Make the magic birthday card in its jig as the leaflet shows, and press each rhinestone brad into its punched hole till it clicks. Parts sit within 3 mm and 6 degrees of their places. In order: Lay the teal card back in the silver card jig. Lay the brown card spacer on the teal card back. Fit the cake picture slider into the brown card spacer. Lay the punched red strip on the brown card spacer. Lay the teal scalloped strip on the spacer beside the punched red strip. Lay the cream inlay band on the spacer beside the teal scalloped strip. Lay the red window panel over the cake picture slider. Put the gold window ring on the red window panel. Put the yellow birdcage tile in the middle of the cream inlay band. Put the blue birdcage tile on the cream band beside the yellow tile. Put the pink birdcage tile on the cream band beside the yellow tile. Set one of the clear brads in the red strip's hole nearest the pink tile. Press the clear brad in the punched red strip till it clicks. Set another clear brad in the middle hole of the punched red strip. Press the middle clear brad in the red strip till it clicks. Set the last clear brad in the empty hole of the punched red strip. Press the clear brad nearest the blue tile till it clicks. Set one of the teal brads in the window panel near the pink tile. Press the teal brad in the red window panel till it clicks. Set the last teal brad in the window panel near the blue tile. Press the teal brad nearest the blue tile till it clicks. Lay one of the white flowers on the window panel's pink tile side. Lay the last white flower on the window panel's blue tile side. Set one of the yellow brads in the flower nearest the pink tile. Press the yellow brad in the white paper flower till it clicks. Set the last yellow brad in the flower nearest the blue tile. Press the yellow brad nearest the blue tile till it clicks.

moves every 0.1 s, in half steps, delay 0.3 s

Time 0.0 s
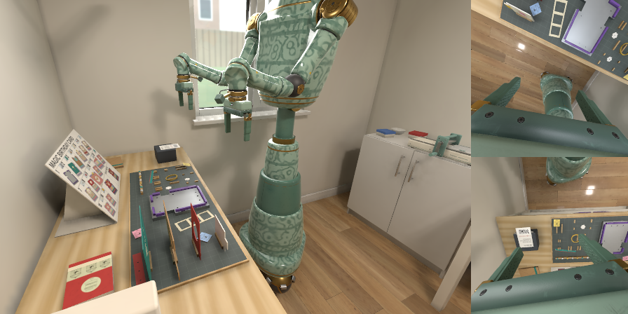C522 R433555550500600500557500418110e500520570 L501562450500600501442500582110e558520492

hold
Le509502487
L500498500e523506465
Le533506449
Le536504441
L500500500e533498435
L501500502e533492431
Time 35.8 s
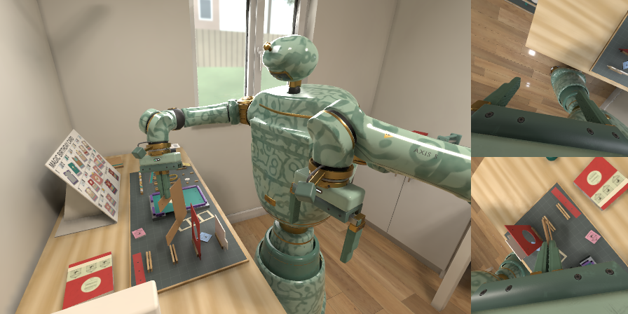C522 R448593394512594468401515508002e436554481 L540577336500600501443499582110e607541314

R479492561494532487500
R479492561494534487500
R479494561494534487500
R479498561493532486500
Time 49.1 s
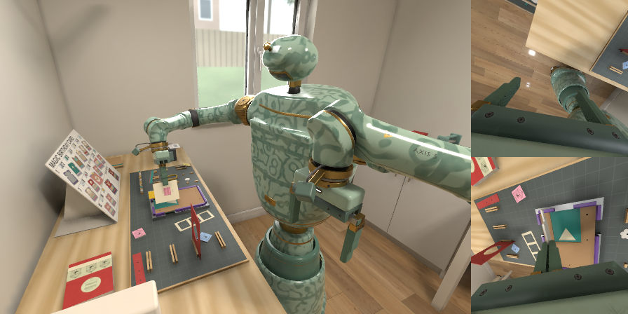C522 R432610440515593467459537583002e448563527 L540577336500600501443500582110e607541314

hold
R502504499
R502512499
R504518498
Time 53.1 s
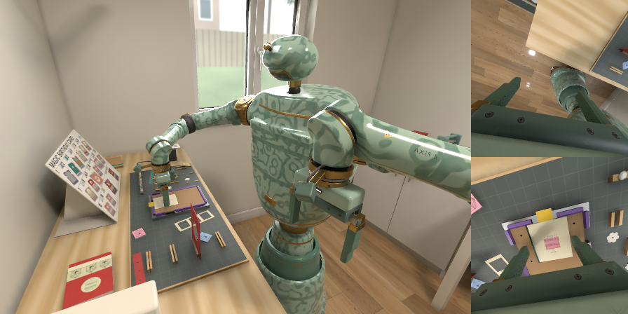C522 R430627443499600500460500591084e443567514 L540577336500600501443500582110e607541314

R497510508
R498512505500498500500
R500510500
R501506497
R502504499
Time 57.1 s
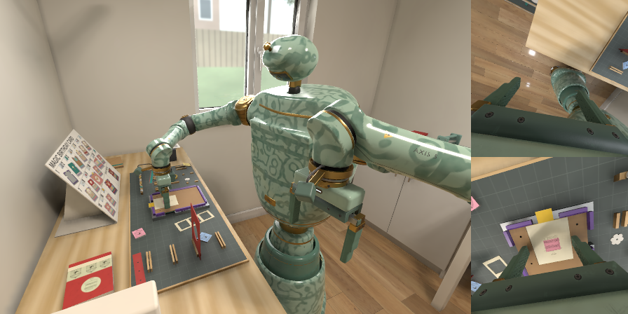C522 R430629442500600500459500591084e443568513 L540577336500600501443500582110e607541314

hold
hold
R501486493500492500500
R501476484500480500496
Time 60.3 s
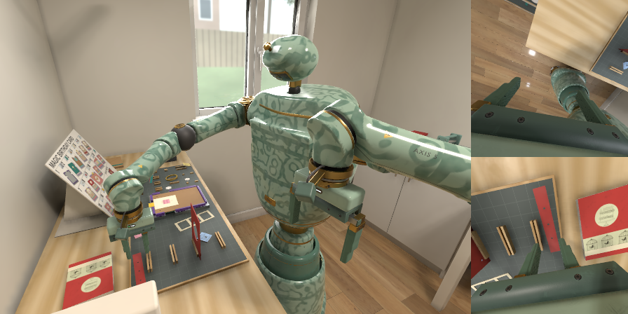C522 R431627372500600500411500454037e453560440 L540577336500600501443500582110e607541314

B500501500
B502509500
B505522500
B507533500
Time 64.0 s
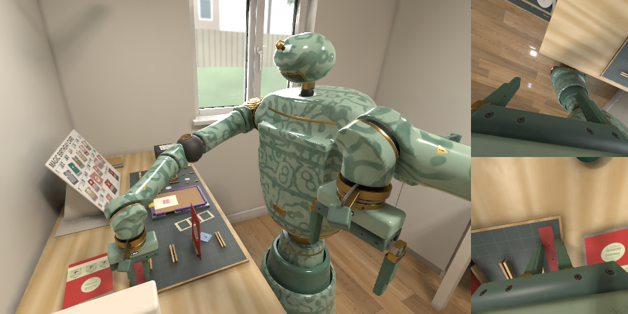C522 R437634357499600500412499453023e463564423 L546577321500600501443500582110e613541300

R501464511
R501444530
R504438554
R505454580
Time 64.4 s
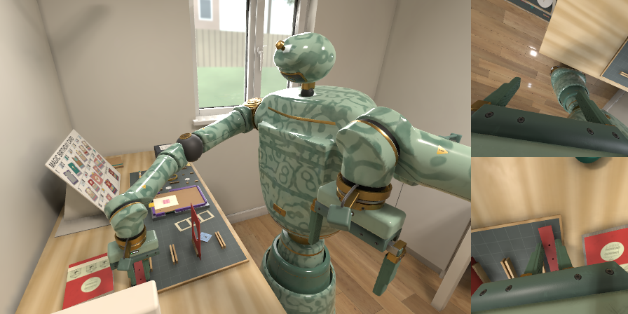C522 R437633357499600500412499453023e462564424 L546577321500600501443499582110e613541300

R508480598500502500500
R512496608
R517500609501504497500
R524500609
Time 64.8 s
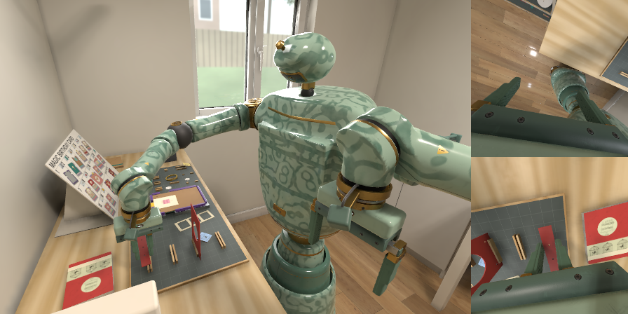C522 R438622370498600500412498453023e451558438 L546577321500600501443499582110e613541300

R529502606e487508602
R533502604502502499500
R533500604
R533500606502502499500
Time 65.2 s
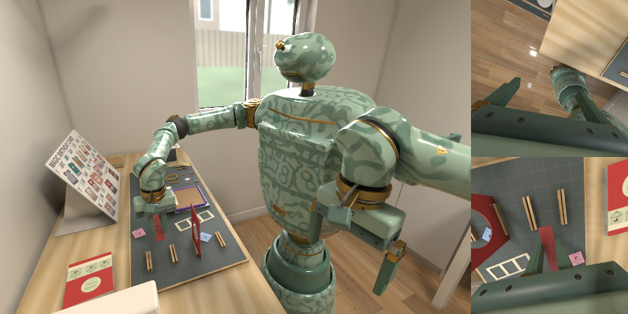C522 R442622392499600499411498455023e443557462 L546577321500600501443499582110e613541300

R533500606502502499500
R534502603
R534502603502502499500
R533502606502504499500
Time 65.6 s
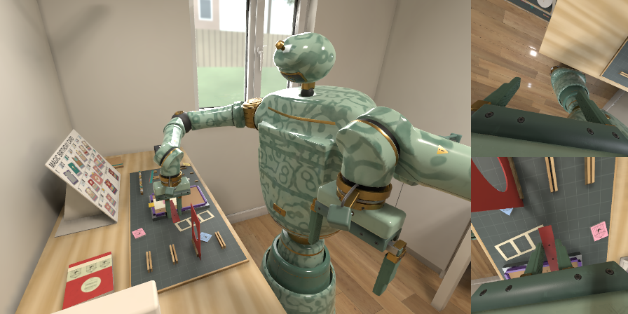C522 R448622414498600499410498456023e443558483 L546577321500600501443499582110e613541300

R533502604
R529512593
R526520576502502499500
R515514546
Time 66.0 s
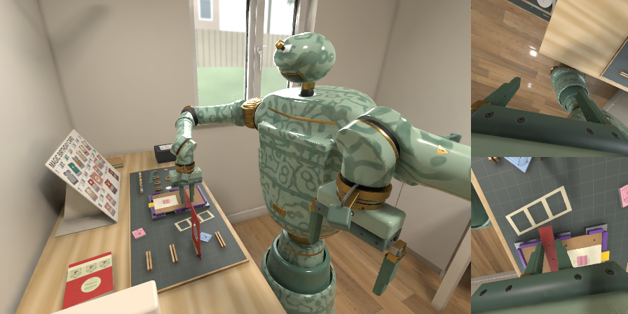C522 R455623435498600499409498458023e448556505 L546577321500600501443499582110e613541300

hold
hold
R500500500
hold
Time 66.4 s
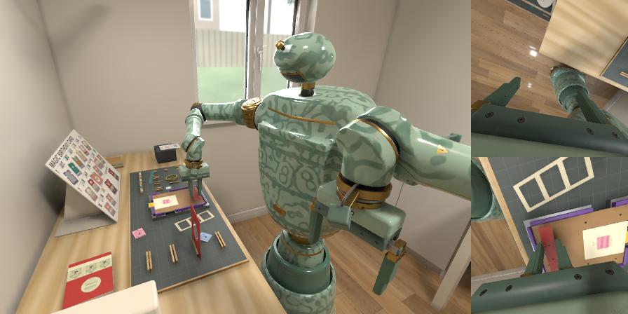C522 R459625448499600500409498459023e457554519 L546577321500600501443499582110e613541300

hold
R500500500
R498502501
hold
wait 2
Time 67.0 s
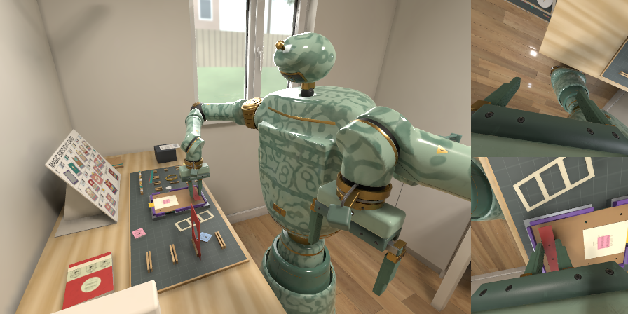C522 R459626448499600500409499459023e457554519 L546577321500600501443500582110e613541300

R502506499499500498500
R503514501
R503520501
R503518501
R502512499
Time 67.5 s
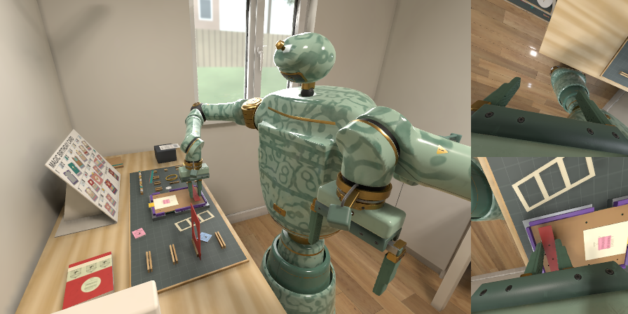C522 R459627448500600500409499459023e457554519 L546577321500600501443500582110e613541300

R502506499500500500510
R500504500500500500507
hold
hold
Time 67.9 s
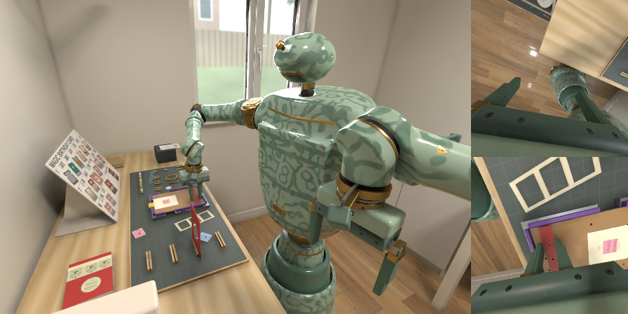C522 R459630448500600500409499459031e456556519 L546577321500600501443500582110e613541300

R498500501
R498496501
R500492500
R508490503
R512492506500500500523
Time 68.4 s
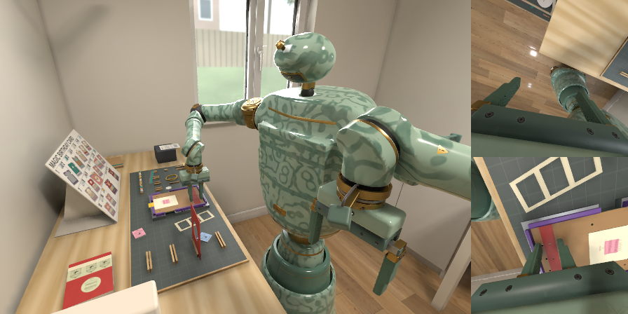C522 R460630448500600500409500459030e456556519 L546577321500600501443500582110e613541300

R512496506
R512498506
R508504503
R504508503
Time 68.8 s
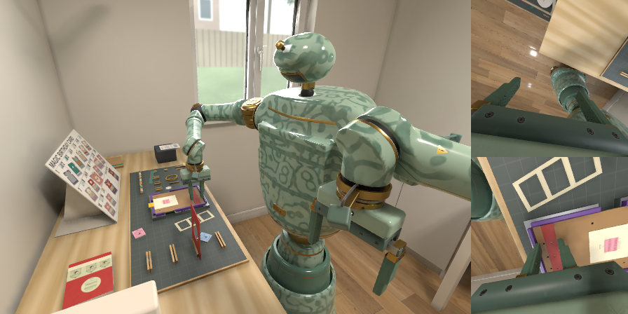C522 R461629449500600500409500459047e457555519 L546577321500600501443500582110e613541300

R505508502
R511506504
R514504506
R515502508
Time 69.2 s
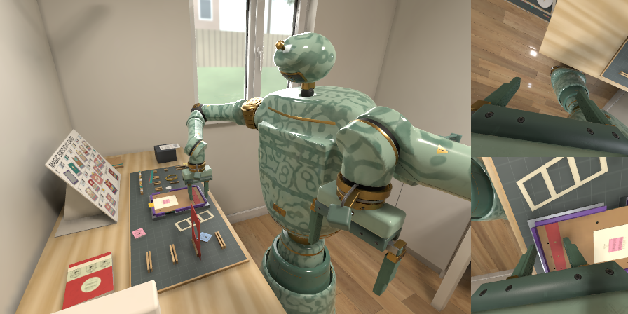C522 R462629449500600500409500459053e457556520 L546577321500600501443500582110e613541300

R515502508
R514502506
R509502505
R506500504
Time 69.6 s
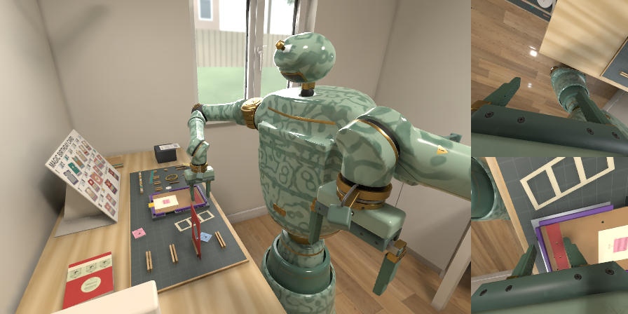C522 R464630450499600499409499459054e458556520 L546577321500600501443500582110e613541300

R501494502
R500488500
R497484499
R497484499
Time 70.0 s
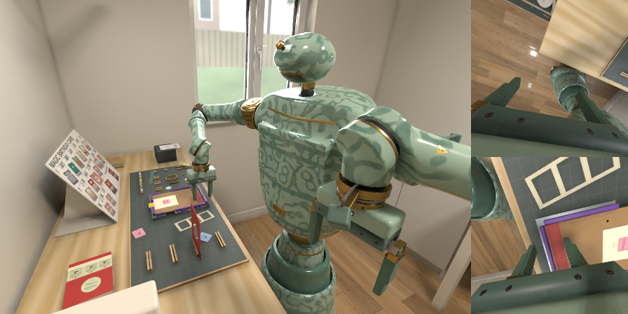C522 R466630451499600500409499459054e458556521 L546577321500600501443500582110e613541300

hold
R500496500
R500498500
hold
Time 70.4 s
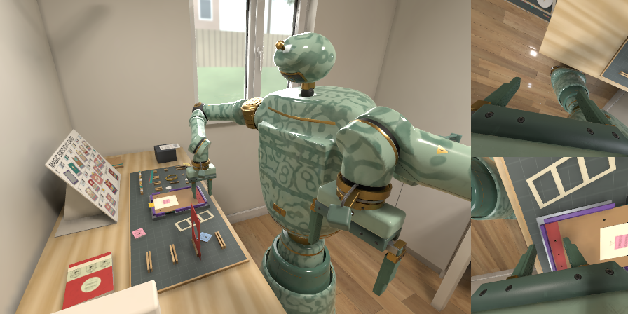C522 R466628451500600500409500459053e458555521 L546577321500600501443500582110e613541300

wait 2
R481484516500502500500
R458472533500504500497
R438476550500504500500
R422490560500504500497
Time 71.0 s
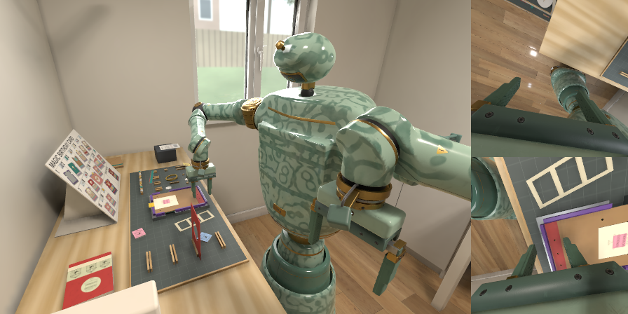C522 R465627451500600500409500459053e458555521 L546577321500600501443500582110e613541300

R416498565500504500500
R414500566500504500497
R414500566501506502500
R416500565501506502497
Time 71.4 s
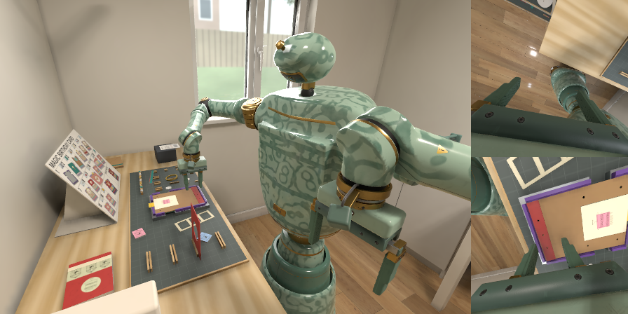C522 R453623460500600500408500461047e465550530 L546577321500600501443499582110e613541300

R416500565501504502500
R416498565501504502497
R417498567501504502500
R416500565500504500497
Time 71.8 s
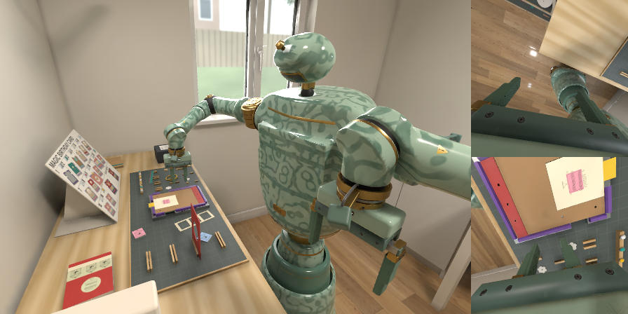C522 R435623474500600499406500465041e470547534 L546577321500600501443499582110e613541300

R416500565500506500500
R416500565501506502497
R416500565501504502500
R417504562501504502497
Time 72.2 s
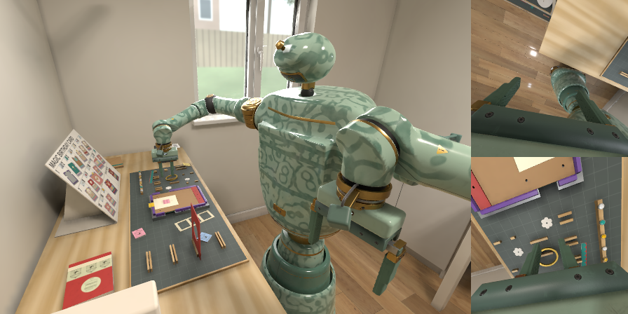C522 R417623488500600499405500467035e470547534 L546577321500600501443499582110e613541300

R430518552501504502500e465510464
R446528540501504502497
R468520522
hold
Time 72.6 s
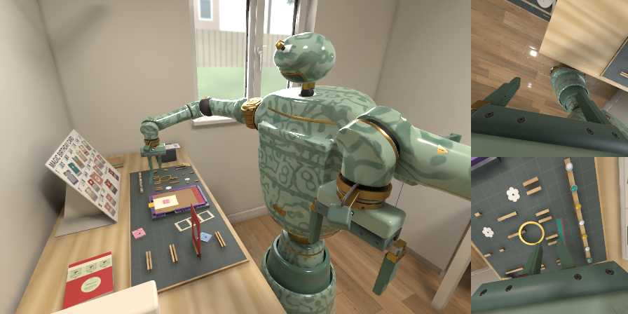C522 R400623501501600499404500471029e464550529 L546577321500600501443500582110e613541300

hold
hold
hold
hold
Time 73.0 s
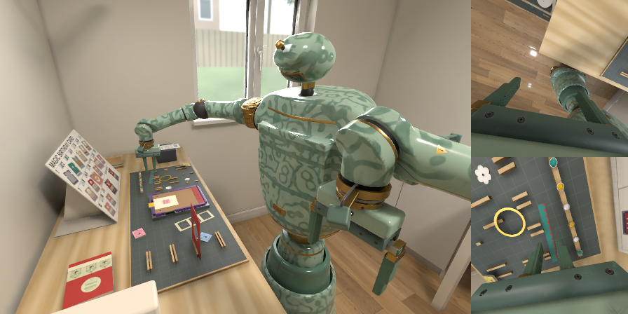C522 R392627507500600499404500473026e460551524 L546577321500600501443500582110e613541300

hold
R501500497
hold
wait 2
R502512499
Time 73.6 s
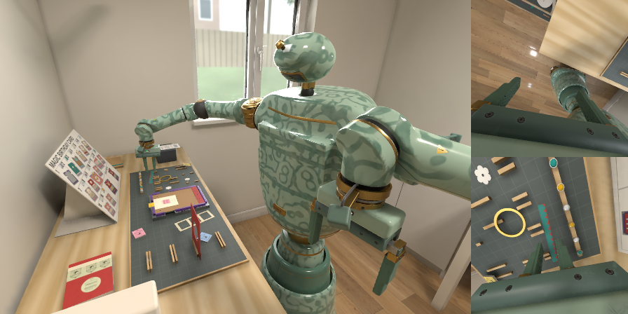C522 R392627506500600499404500473026e460551524 L546577321500600501443500582110e613541300

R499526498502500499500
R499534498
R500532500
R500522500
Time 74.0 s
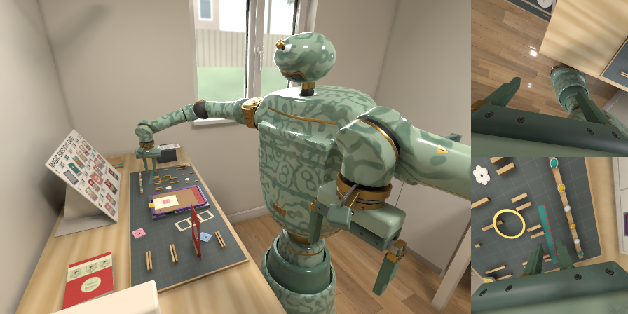C522 R392629506500600499404500473026e460552524 L546577321500600501443500582110e613541300

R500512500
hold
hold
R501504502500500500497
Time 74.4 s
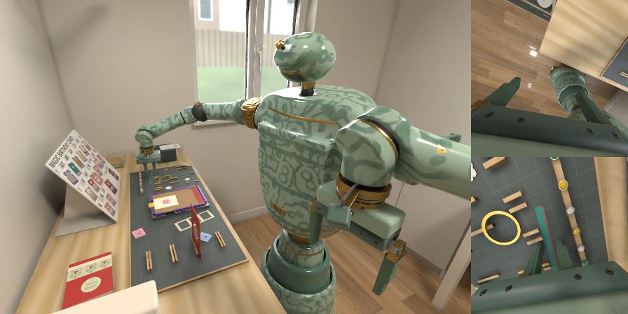C522 R392635506500600500404500473026e458554521 L546577321500600501443500582110e613541300

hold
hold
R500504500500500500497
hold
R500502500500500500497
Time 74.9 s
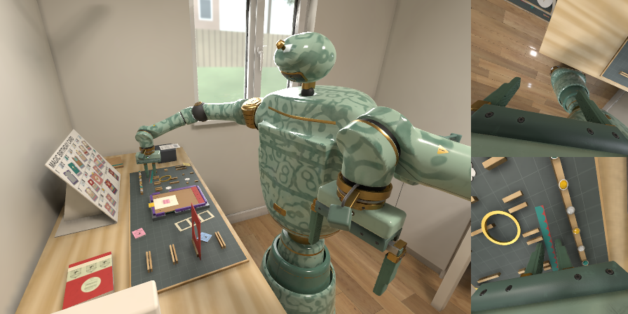C522 R392635506500600500404500473023e458554521 L546577321500600501443499582110e613541300

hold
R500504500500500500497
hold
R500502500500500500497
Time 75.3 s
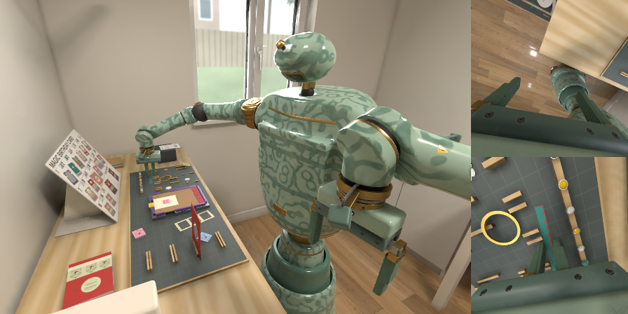C522 R392635506500600500404500473017e458554521 L546577321500600501443500582110e613541300

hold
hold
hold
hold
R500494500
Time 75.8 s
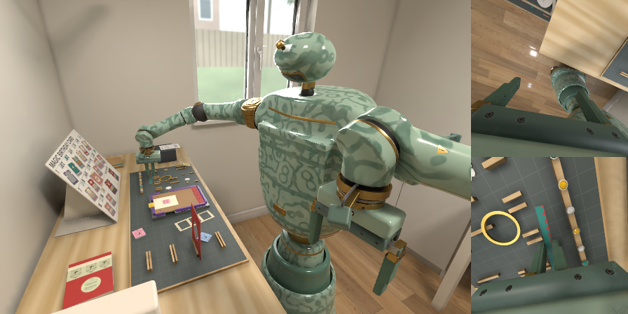C522 R392635506500600500404500473013e458554521 L546577321500600501443500582110e613541300

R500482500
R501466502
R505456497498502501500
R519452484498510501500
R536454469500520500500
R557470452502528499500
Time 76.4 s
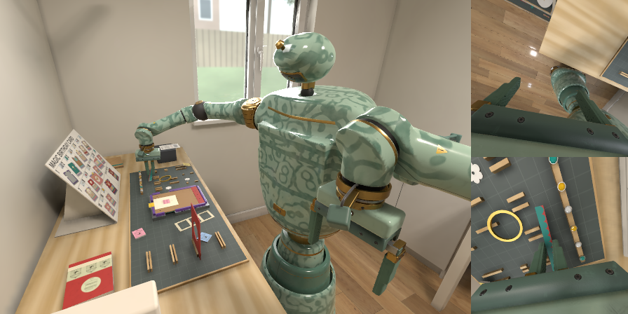C522 R392630506500600500404500473013e459553522 L546577321500600501443500582110e613541300

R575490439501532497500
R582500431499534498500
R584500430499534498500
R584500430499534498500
